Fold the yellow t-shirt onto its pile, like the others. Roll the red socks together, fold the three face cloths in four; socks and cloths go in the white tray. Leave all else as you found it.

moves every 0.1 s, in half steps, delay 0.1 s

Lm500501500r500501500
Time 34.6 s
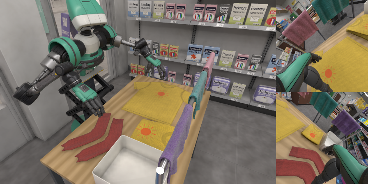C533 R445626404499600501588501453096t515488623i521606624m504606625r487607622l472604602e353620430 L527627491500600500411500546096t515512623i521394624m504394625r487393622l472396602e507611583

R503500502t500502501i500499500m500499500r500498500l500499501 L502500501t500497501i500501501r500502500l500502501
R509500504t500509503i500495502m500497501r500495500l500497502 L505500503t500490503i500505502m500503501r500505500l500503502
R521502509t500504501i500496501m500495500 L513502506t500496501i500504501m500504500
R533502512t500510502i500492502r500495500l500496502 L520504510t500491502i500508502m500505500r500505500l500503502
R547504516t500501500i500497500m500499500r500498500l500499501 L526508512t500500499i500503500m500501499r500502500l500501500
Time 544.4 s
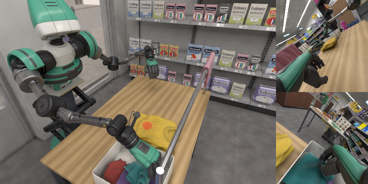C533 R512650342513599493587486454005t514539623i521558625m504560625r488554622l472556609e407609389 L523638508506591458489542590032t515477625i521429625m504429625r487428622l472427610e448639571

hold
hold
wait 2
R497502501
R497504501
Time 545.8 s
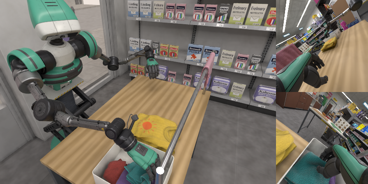C533 R511653342515599492587483454019t515529624i521564625m504564625r488564622l473566609e404614388 L523638508506591458489542590032t515477625i521429625m504429625r487428622l472427610e448639571

R493502503501500503500t500496500i500504500m500504500r500504500l500504500
R493502503t500498500
R494500501501500503500t500496500i500504500m500504500r500504500l500504500
R496502502
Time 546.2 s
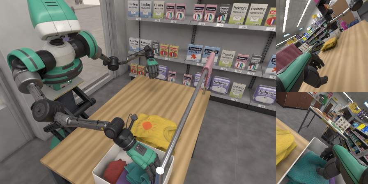C533 R510653343514599492587484454026t515526624i521568625m504568625r488568622l473570609e403614387 L523638508506591458489542590032t515477625i521429625m504429625r487428622l472427610e448639571

R496500502502500501500t500495500i500504500m500504500r500504500l500504500
R496500502t500497500i500502500m500502500
R494498501501500503500t500495500i500504500m500504500r500504500l500504500e497494493
hold
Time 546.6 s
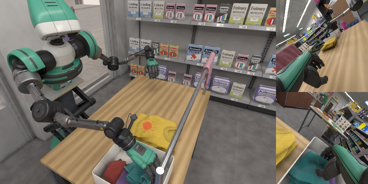C533 R509653343513599493587485454034t515522624i521572625m504572625r488572622l473574609e402615387 L523638508506591458489542590032t515477625i521429625m504429625r487428622l472427610e448639571

R497492501
R498488503
R498476503
R497468501
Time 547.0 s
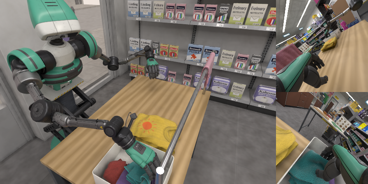C533 R509652344512599493588486454040t515519624i521574625m504574625r488575622l473576609e402614386 L523638508506591458489542590032t515477625i521429625m504429625r487428622l472427610e448639571

R497462501
R497464501
R496464502
R495466504502500501500l500501500
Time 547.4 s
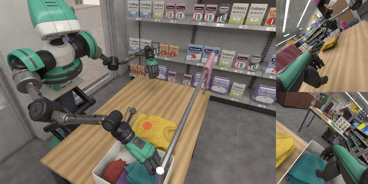C533 R508645344512599493587486454040t515519624i521574625m504574625r488575622l473576609e402612385 L523638508506591458489542590032t515477625i521429625m504429625r487428622l472427610e448639571

R490466508
R488466511502500504500
R485464512502500504500
R484462514504500505500t500499500i500501500m500501500r500501500
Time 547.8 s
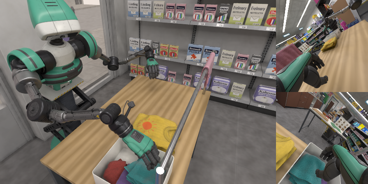C533 R506638346510599494588488453040t515519624i521574625m504574625r488575622l473577609e401611384 L523638508506591458489542590032t515477625i521429625m504429625r487428622l472427610e448639571

R483462515503500507500
R483462515503500507500
R483466515503500507500
R483472515504500505500l500501500
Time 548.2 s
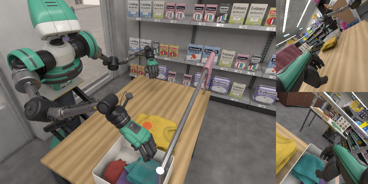C533 R503631348507600496588492453042t515518624i521575625m504575625r488576622l473577609e400609382 L523638508506591458489542590032t515477625i521429625m504429625r487428622l472427610e448639571

R486474515504500505500
R488478511502500504500
R491484506
R494490506501500503500
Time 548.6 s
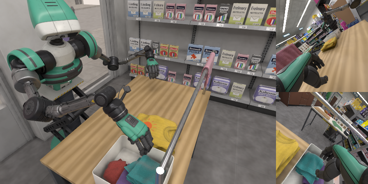C533 R500626351504600498588496453042t515518624i521575625m504575625r488576622l473578609e399607381 L523638508506591458489542590032t515477625i521429625m504429625r487428622l472427610e448639571

hold
R499498502
hold
hold
B500503500
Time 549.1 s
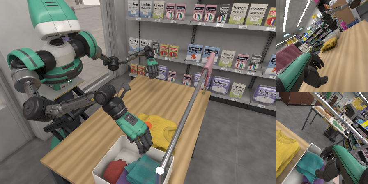C533 R500625352503600498588497453042t515518624i521575625m504575625r488576622l473578609e399607381 L523638508506591458489542590032t515477625i521429625m504429625r487428622l472427610e448639571

B500510500
B500522500
B501535500
L503502507499500502500 B501546500
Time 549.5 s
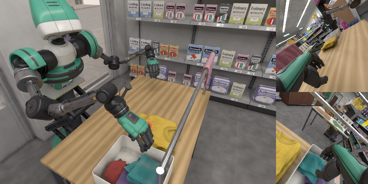C533 R502625356503600499588497453042t515518624i521575625m504575625r488576622l473578609e401607384 L525637512506591458489542590032t515477625i521429625m504429625r487428622l472427610e450639574

B501554499
R502498504 B501559499
B501563499
B501564500
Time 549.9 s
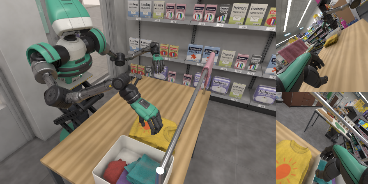C533 R513625376503600498588497453042t515518624i521575625m504575625r488576622l473578609e411607403 L536638532505591458489542590032t515477625i521429625m504429625r487428622l472427610e460639592

L501500503 B501563499
B502559499
B501553499
B501544500
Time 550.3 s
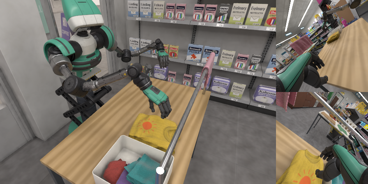C533 R525625398503600498588497453042t515518624i521575625m504575625r488576622l473578609e423607425 L549638554505590458489543590032t515477625i521429625m504429625r487428622l472427610e472639614

B500534500
B501523500
hold
hold
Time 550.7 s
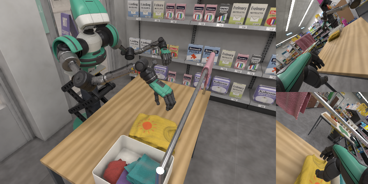C533 R531625409503600498588497452042t515518624i521575625m504575625r488576622l473578609e430607438 L555638565505590458489543590032t515477625i521429625m504429625r487428622l472427610e480639627

hold
hold
hold
hold
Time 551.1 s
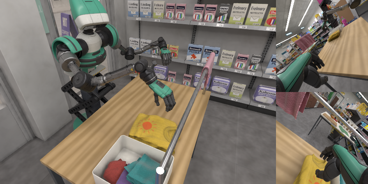C533 R530625408503600498588497452042t515518624i521575625m504575625r488576622l473578609e430607438 L554637564505591458489542590032t515477625i521429625m504429625r487428622l472427610e480639627

hold
hold
hold
hold
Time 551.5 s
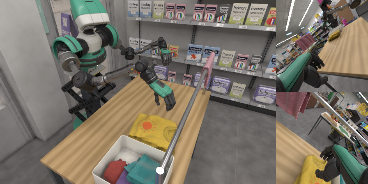C533 R531625408503600498588497452042t515518624i521575625m504575625r488576622l473578609e431607438 L555638564505591458489542590032t515477625i521429625m504429625r487428622l472427610e480639628

hold
R501496503498500499500r500501500 L501496498t500501500i500499500l500499500
R501494506498500496500 L503492492498498499500t500502500i500498500m500499500r500499500l500498500
R502490511497498493500 L506488487496496500500
R504488517497498491500 L509484482493494500500t500502500m500498500r500498500
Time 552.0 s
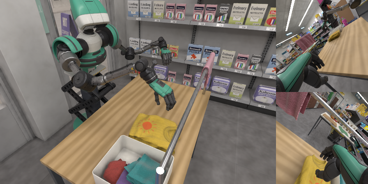C533 R531624409504600497588495453042t515518624i521575625m504575625r488576622l473578609e430607438 L555637564506590458489543590034t515477625i521429625m504429625r487428622l472426610e480639627

R508482522495496490500 L513478475491490499500
R507478526494496487500t500499500i500501500m500501500 L515472469489488498500i500499500l500499500
R509474530492496483500 L517468463488488497500t500501500m500499500
R510474533490496482500 L518466461486488496500t500501500i500499500m500499500r500499500l500498500
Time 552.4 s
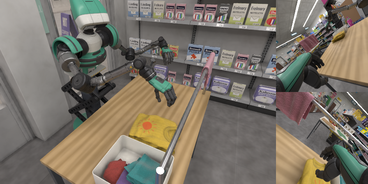C533 R533621413511599494588487455042t515518624i521575625m504576625r488576622l473578609e428610437 L558633559509588453484548586037t515479625i521427625m504427625r487427622l472425610e481640625

R512472534490496482500 L523462457484486495500i500499500
R512470536491494480500 L522460455484484495500t500502500i500499500m500499500r500498500
R513470539491494477500 L523458453484484495500i500499500
R513470539491494477500l500501500 L523458450484484495500i500498500m500498500l500499500
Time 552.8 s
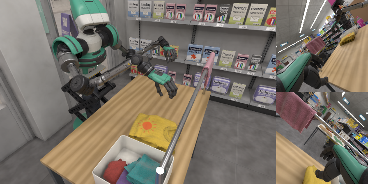C533 R535615419525596488587473459043t515518624i521576625m504576625r488577622l473578609e426613437 L562625550516582445477557579039t515480625i521426626m504426626r487425622l472423610e483641620

R513468539491494477500 L525458450483484494500i500499500m500499500
R514468538491494477500 L525460450484484492500t501501500i500499500m500498500r500499500l500498500
R514470538491496477500 L525460450485484493500i500499500m500499500
R514472538491496477500t500499500r500501500 L523460450485484493500t500502500m500499500r500498500l500498500
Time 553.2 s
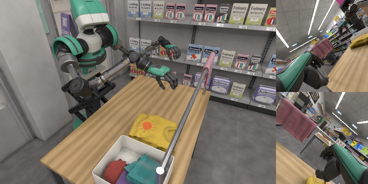C533 R539609427540590483583456465043t515518624i521576625m504576625r488577622l473579609e424616438 L568617540525575439472566569042t515481625i521425626m504424626r487424622l472422610e486642613

R513474535491496480500 L523462453485484493500i500499500
R513478532493496481500 L522466455488486492500
R515478529493496481500 L522470455488488492500
R517480525493496481500 L523470453488488492500
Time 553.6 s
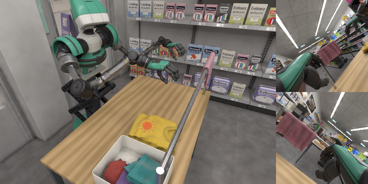C533 R542603434553582479576443470044t515517624i521576625m504576625r487577622l473579609e424619439 L573609530535568435468573560044t515483625i521424626m504424626r487423622l472421610e488642606

R523480524493496481500 L525468450488486492500
R528478523492494478500 L526466448488484492500
R534478522492494478500e513506513 L527466444488486492500
R536478521492496478500e518504516 L528466442488486490500
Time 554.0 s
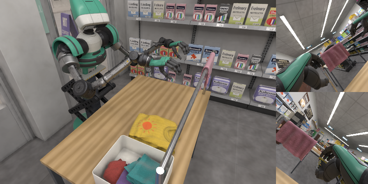C533 R547599438565573477569432475044t515517624i521576625m504576625r487577622l473579609e426622442 L578602520544561434466579551045t515483625i521424626m504423626r487422622l472421610e491641598

R539476520492496478500 L529464440488484490500
R541478517494496477500 L529466440489484491500
R542478515494496477500 L529466440489486491500
R542480515492496478500 L528468442490486489500e514478457
